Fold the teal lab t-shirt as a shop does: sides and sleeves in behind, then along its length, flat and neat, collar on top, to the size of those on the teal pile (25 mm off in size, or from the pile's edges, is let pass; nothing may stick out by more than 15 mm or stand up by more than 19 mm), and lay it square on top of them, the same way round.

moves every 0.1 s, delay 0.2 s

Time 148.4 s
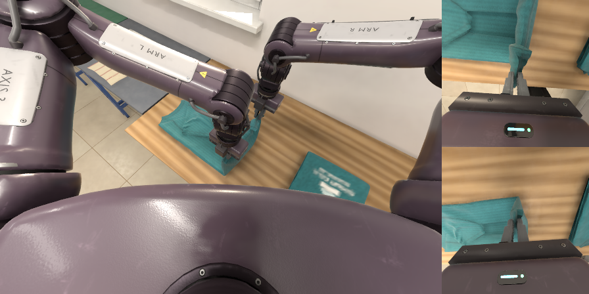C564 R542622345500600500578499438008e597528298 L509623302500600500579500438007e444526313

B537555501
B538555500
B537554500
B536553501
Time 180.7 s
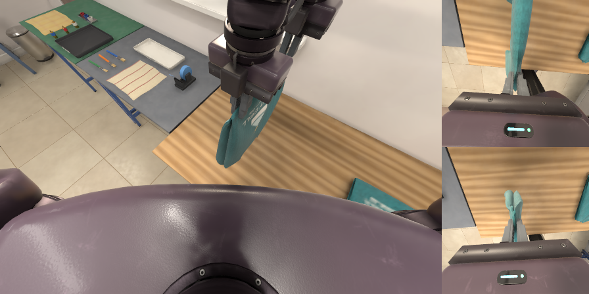C564 R544562342500600500579500438006e584487276 L513562302500600500579500438007e438484285

hold
hold
hold
R499499499
hold
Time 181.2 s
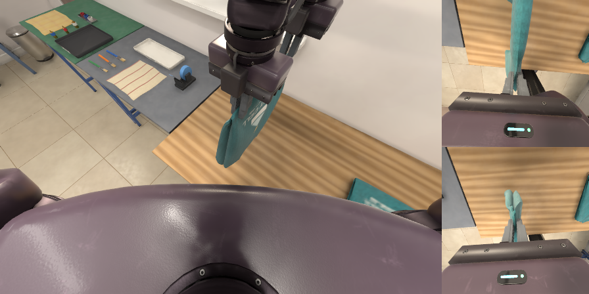C564 R545562342500600500579500438006e584487275 L513562302500600500579501438007e438484285

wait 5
B500499499
B498495496
B496488490
B494480484
B492473478
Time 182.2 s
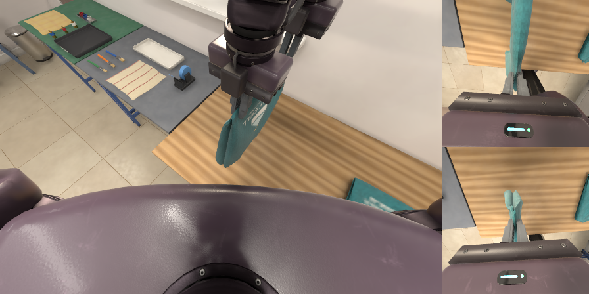C564 R545562342500600500579500438006e584487275 L513562302500600500579500438007e439484285

B489467473
B486461468
B484455464
B483450459
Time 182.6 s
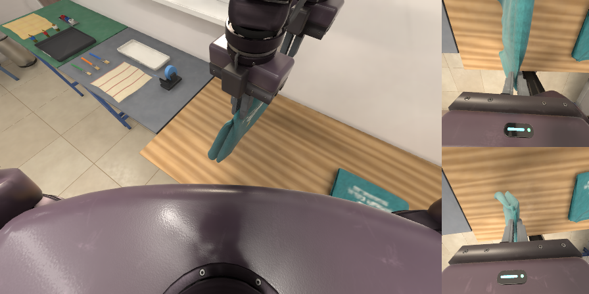C564 R545562341500600500579500438006e585487275 L513562301500600500579500438007e439484284

B482447456
B480444454
B479442452
B479440450
